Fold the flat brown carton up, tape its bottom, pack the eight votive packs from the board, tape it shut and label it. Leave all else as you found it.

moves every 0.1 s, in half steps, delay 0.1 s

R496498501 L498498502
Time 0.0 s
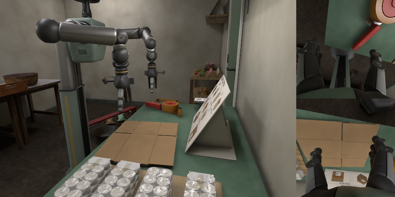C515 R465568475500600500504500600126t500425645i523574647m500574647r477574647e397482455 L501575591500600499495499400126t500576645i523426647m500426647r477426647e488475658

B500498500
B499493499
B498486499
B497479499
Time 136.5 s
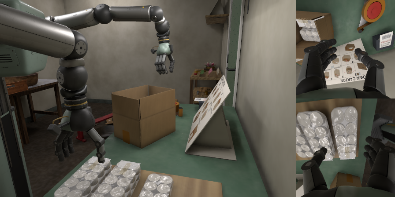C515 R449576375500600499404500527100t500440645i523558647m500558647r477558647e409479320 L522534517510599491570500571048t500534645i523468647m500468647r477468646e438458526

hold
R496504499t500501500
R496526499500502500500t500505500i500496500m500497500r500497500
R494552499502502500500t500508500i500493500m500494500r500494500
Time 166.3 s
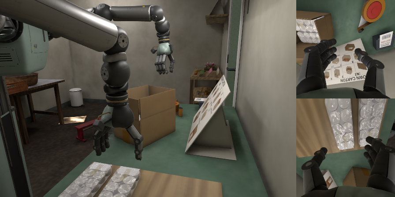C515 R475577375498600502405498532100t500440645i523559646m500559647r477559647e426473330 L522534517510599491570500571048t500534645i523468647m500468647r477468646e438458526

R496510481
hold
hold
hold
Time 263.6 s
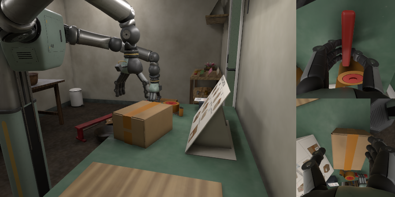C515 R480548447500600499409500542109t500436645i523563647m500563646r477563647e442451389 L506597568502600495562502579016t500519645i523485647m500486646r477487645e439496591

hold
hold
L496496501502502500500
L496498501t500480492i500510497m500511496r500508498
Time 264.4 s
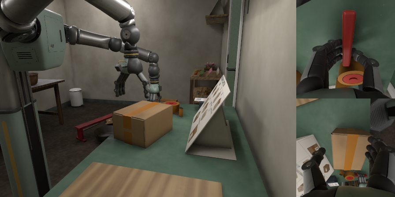C515 R480548447500600499409500542109t500436645i523563647m500563646r477563647e442451389 L506597569503600497563500578019t500522645i523484647m500485647r477486645e439496591

Lt500500499i500499500m500499500r500499500
Lt500502500i500497500m500497500r500497500
Lt500503500i500497500m500497500r500497500
Lt500503500
Lt500501500i500497500m500497500
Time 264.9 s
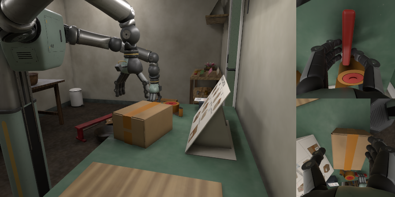C515 R480548447500600499409500542109t500436645i523563647m500563646r477563647e442451389 L506597568503600497563500578025t500524645i523480647m500481647r477482645e439496591

Lm500497500r500497501
Lt500499500i500498499r500497501
Lr500497501
Lr500498501
hold
L496490499500498500500t500501500i500498500m500498500r500498501
R496498497500502500500 L500448500500494500500t500502500r500497500
R495498495500506500500 L504406501498490502500m500498500e506448509
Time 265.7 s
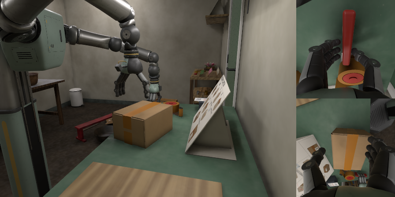C515 R480548447500600499409500542109t500436645i523563647m500563646r477563647e442451389 L506597568503600497562500578028t500524645i523478647m500478647r477478647e439496591

R492496490500514500500 L508402502494482501500e502442511
R491496484500522500500 L510424502490472498500e502454511
R490496476498530498500 L516448503483462495500e494472519
R487496471498536498500 L518466499477454493500
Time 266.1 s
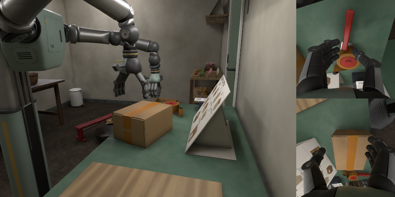C515 R479548444499600499414500551109t500436645i523563647m500563646r477563647e441451387 L508578569504600494551503586031t500526645i523476647m500476647r477476647e438485595

R486496469498540500500 L518480501473450491500
R484496466498542500500e485502481 L518482501472448488500
R484496466498542500500e483488484 L518484503472448488500
R484494466498542500500e483486484 L516484501472448488500
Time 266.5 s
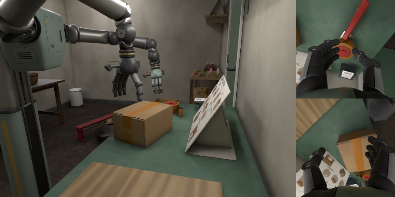C515 R477547438500600498432501574109t500436645i523563647m500563646r477563647e437452381 L514573568516596479518519597032t500526645i523476647m500476647r477476647e433486604

R486494469498542500500e485498483 L516484499474448487500
R484496466498542500500e483504481 L519484498474448487500
R486498465498542500500e482506478 L519484498472448488500
R486496467498542500500e484508479 L519484498472448488500
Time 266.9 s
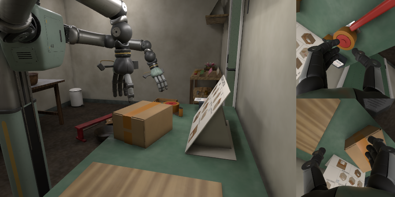C515 R474546430500600497460503592109t500436645i523563647m500563646r477563647e432451376 L518569569535589470482538591032t500526645i523476647m500476647r477476647e424491613

R484496466498542500500e483508481 L518484499472448486500
R484496466498540500500e481506480 L516484499472448486500
R486496467498542500500e481506480 L516484499472446486500
R486494467498542500500e483506482 L519482496472446486500
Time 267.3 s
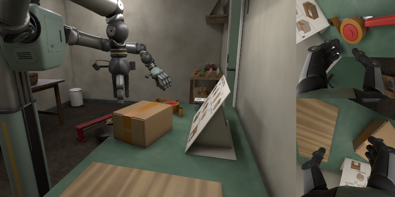C515 R471546423499600496490504599109t500436645i523563647m500563646r477563647e428452371 L523566569554578470454558567032t500526645i523476647m500476647r477476647e415497619

R486496467498542500500e481496484 L519484496472448488500
R486498467498542500500e480494486 L519484496474450489500
R486496467498542500500e479498484 L519484498474448487500
R486496469498538500500e481504484 L517486497476452487500
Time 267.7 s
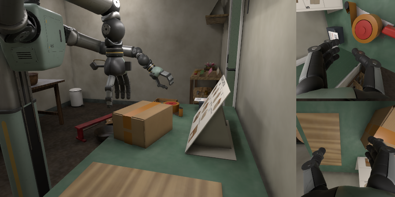C515 R468545416498600495523505597109t500436645i523563647m500563646r477563647e422452367 L529562568571568480439573531032t500526645i523476647m500476647r477476647e411502620

R490496480498524500500 L511490498483468493500
hold
hold
R498498502500500500500
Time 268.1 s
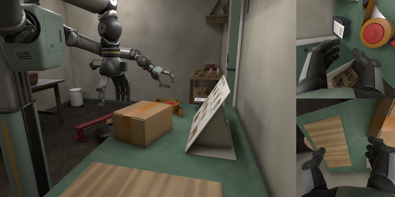C515 R466545411498600495541506591109t500436645i523563647m500563646r477563647e419453364 L531560568578562490439579507032t500526645i523476647m500476647r477476647e411506618

R498498502
hold
hold
L498496500
L498496498
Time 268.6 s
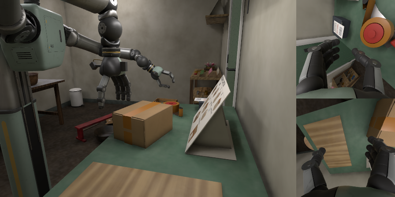C515 R466545411497600495541506591109t500436645i523563647m500563646r477563647e419453364 L531560568578562490439579507032t500526645i523476647m500476647r477476647e411506619

hold
hold
hold
B502503497
B508513489
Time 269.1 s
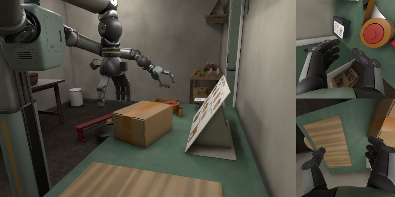C515 R466545411497600495541506591109t500436645i523563647m500563646r477563647e419453364 L531560568578562490439579507032t500526645i523476647m500476647r477476647e411506618

B515526478
B522538468
B527545463
B528546462
